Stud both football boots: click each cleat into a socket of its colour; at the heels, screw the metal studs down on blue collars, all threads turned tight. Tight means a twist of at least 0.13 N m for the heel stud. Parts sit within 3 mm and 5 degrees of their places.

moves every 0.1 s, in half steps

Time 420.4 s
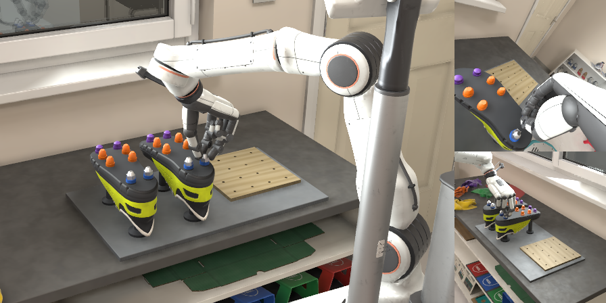C526 R494697657498600501569500572000t527557674i532574674m509582678r486561579l469560572e562610575

R505510496494602495500t501519493i499499500
R506510495494590498500t499519493
R503512492493552499500t498519493i499495499
R503512492494518501500t497515495i500498500m499485493l501500501
Rt496511496i500501500m499487494r500500501l501499501
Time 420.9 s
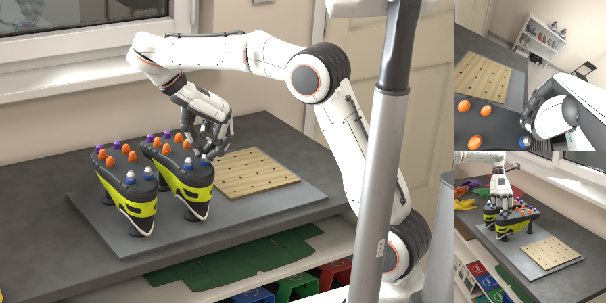C526 R495697658499600502598500520000t528557675i532573675m508581677r486561579l469560572e548620586

hold
Rt497508497i500501500m500491496r500500501
R502512491496502499500t500502499i500499500m500498499r500500499l500501500
Rt500499500i500499500m500501500
R502512491t500499500i500501500m500502500
R502512491496492502500t499498500i500502500m500502500
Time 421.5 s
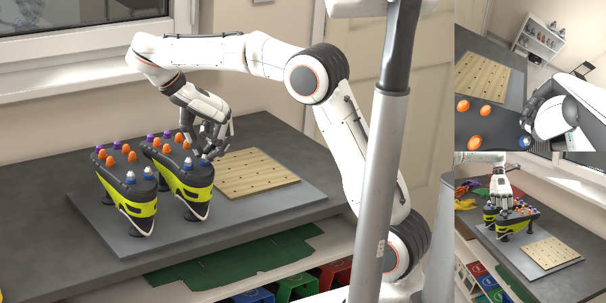C526 R495697658500600501598500519001t529556675i532574675m508581677r486560580l469560572e547620587

R503512492496476502500t499497500i500503500m500503500
R503510492497454500500t497490501i500509501m500508501r500499502l500499502
R503510490497430500500t494486502i501514503m501510501r500499505l502496504
R505508491498414499500t491485502i502516503m501506500r500499505l501498504
R505500494500406500500t494493501i502512502m500501500r500498509l501498507
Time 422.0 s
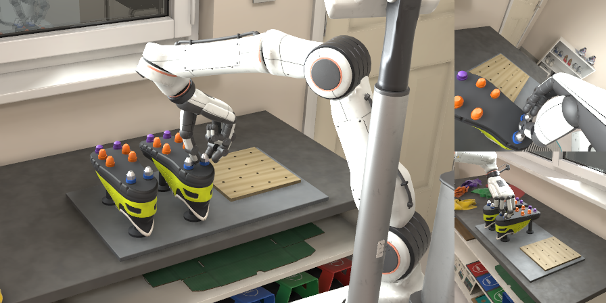C526 R495699657500600500577500563024t525545676i533589677m509591678r486559584l469557576e558613578

R503498492500406503500i501502501m500499500l501499506
R503498492500406503500t498497501i500497500r500499507l501499506
R504498495500408503500t500501500r500500503
R504498498500410503500r500500502l500500502
R505498496500414503500t501502500
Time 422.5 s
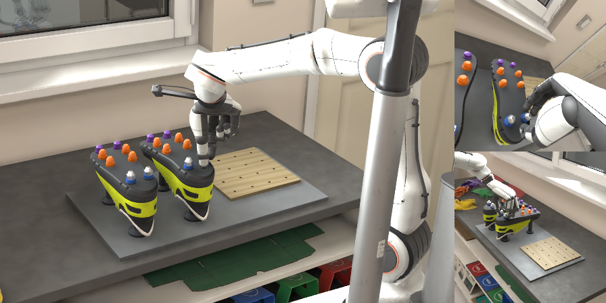C526 R495699657501600499502501600028t521541676i534590678m509590678r486557593l470556584e579606565

R505498496502430504500
R503498500502444504500
R503496500500450503500
R504496501500456503500
R503496502500474503500
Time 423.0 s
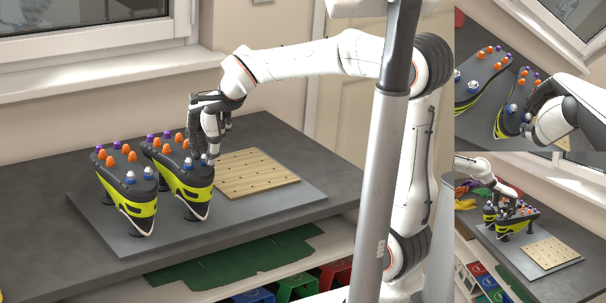C526 R496699656501600499451501587027t521543677i534590678m509590678r486557593l469556584e586605560

R502498501
R500498500500500503500
hold
hold
R501500498500502500500t500503500i500497500m500497500
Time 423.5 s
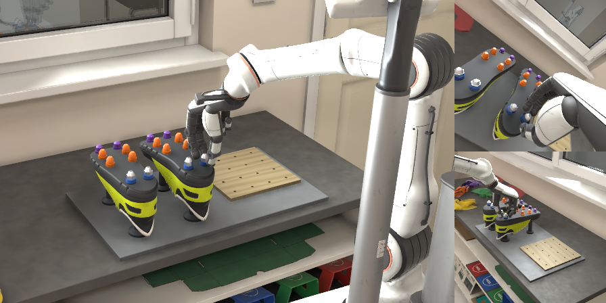C526 R495699656500600500448500585027t521543677i534590678m509590678r486557593l469556584e587605560

Rt500505500i500496500m500496500
Ri500496500m500496500
R502498501t500504500i500495500m500495500
Rt500504500i500495500m500495500
Rt500504500i500495500m500501500
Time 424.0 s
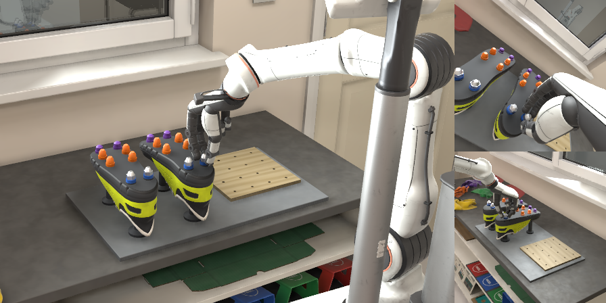C526 R495699657500600500449500586015t522549677i534584678m509585678r486557593l469556584e587605560

Rt500504500i500501500
R501500498500502500500t500501500
R501500498500518500500t501509497i498493498m500493498r500500499l501500499
R501500498499536502500t502518493i498487496m499488496r500500496l501501496
R501500498500552500500t502523491i497484495m499486495
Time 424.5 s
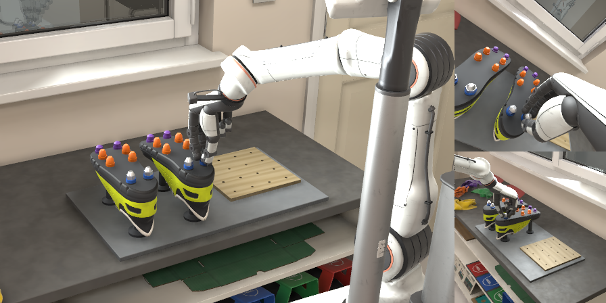C526 R495699656499600499460500592010t521553676i534583678m509584678r486557592l470556583e586605560

R501500498498560499500t504526490m499486494r500500496l501501496
R500498500500566497500t505525491r500500496l501501497
R502500501500578497500t508525491r500500496l501501497
R503500500498588499500t509518494i498491497m500488495r500501496l500501497
R503500500497592498500t511520493i498491496m500487494r500501496l500501497
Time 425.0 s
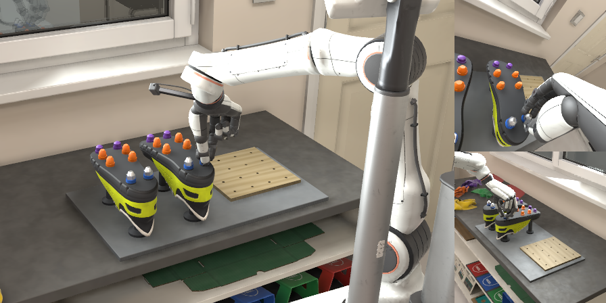C526 R494699656499600500527500596008t515554675i534580678m509585678r486558585l470558577e575607567

R502500501497594498500t513522492i497490496m499486493r499501496l500501497
R503500502497594498500t511524491i496489496m499484493r499501496l500501497
R504500501497594498500t512524491i497491497m499483492
R507498501496594499500t515523491r500502498l500501498
R508498496496586499500t518523492i498495498
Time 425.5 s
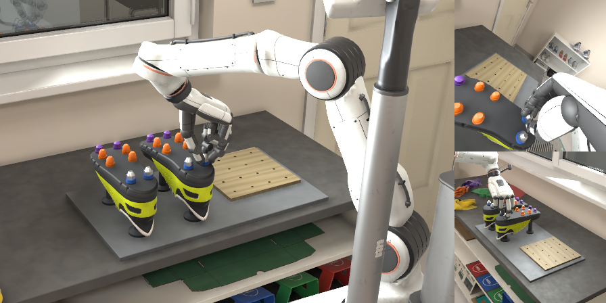C526 R493699658500600501587500550003t511556674i534574676m509586678r486559581l469559573e552616582

R508498493496552499500t522523492m499481491r500502499
hold
Rt526523492i498499499m498479490
R509500492497504500500t515522493i498497498m498483493
Rt510515495i499498498m499488495
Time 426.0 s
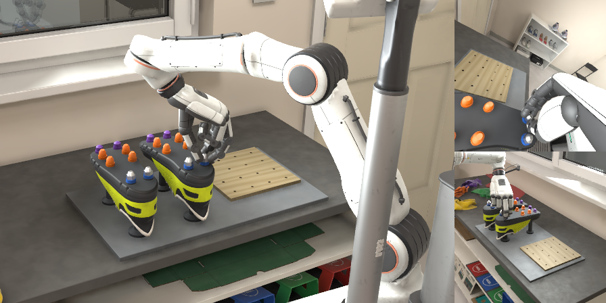C526 R493699658500600501598500522002t509557674i533572675m509587679r486561580l469560572e547620587

R509498492t503504499i500499500m500496499
Rt501499500i500501501m501500500
R509496492t501498500i500503501m500501500
R507492491t502498500m500502499
R507480491t502498500i500505500m500502499
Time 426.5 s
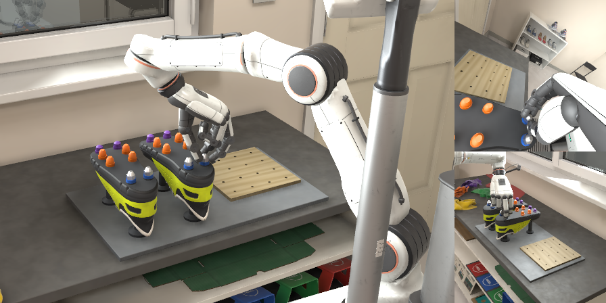C526 R494698658500600501598500520005t508554673i534571675m510589679r486561580l469560572e547620587

R507470491t504493501i502513502m500505500r500499502l500499502
R504466495t507486502i500520502m500510500r500499505l500498505
R505466496t509482502i500524502m499513499r500498505l501496506
R508466493t508484502i499518501m499511499r500498509l501499505
R514464488m499505500l500501505
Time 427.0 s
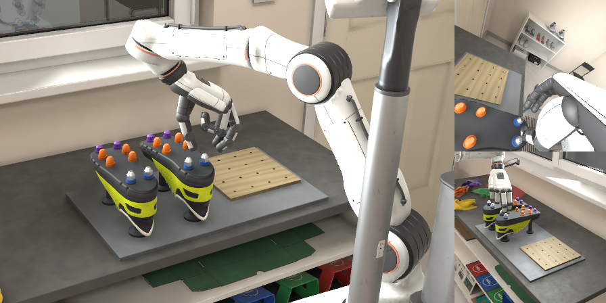C526 R495691656500600500598500520040t517538676i534597677m509601678r486559585l469556577e549619585

R524458476t503495501i500503501m500499500r500501505l500500504
R534452466m500498500r500500503l500500502
R540446458r500500503l501499502
R542446456
R534456463r500499501
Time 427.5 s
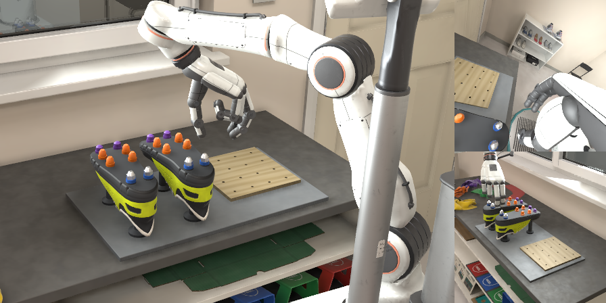C526 R503677647499600500598501520051t521530677i534602678m509602678r486558593l469556583e558612578

R525470474l501499501
R514486488
Rl500499501
Rl500500501
hold
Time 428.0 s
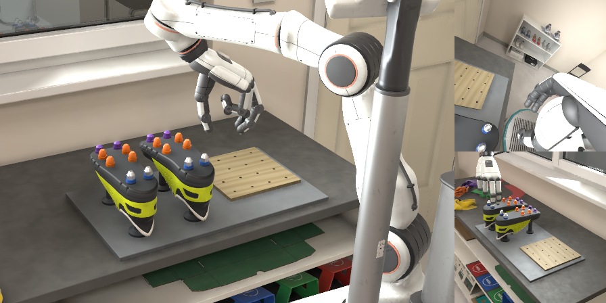C526 R506673644500600500598500520051t521530677i534602678m509602678r486557594l470555584e561611576

hold
hold
hold
hold
hold
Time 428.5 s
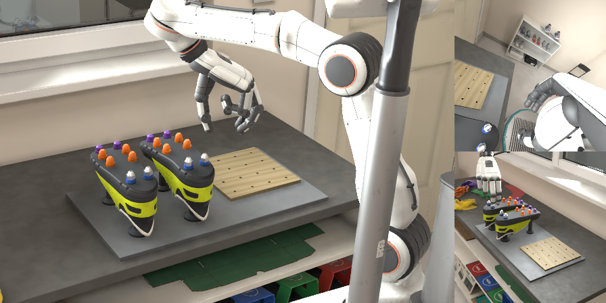C526 R506673644500600500598500520051t521530677i534602678m509602678r486557594l470556585e561611576

hold
hold
hold
hold
hold
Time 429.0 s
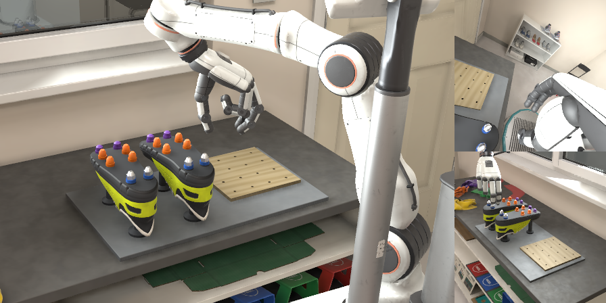C526 R506673644500600500598500520051t521530677i534602678m509602678r486557594l470556585e561611576

done
